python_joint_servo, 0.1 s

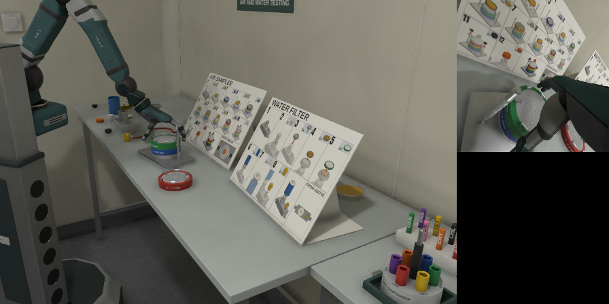R joints 74 27 129 -16 -1, 205 -462 917, 0 -4 -100, 28 -96 4, 96, tips 15 -29 113, 21 122 113, 4 123 115. Torso joints 663. Base. Camera -1049 -1174 1412, 88 32 -36, 34 -94 0
arm.servo_j([1.298, 0.472, 2.260, -0.274, -0.013])
arm.gripper.move(0.096)
arm.move_thumb(0.015, -0.029, 0.113)
arm.move_index(0.021, 0.122, 0.113)
arm.move_middle(0.004, 0.123, 0.115)
torso.move(0.663)
base.move(0.000, 0.000, 0.000)

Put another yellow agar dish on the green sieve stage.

arm.servo_j([1.298, 0.481, 2.259, -0.283, -0.013])
arm.move_thumb(0.015, -0.028, 0.113)
arm.move_index(0.021, 0.121, 0.113)
arm.move_middle(0.004, 0.123, 0.114)
torso.move(0.679)
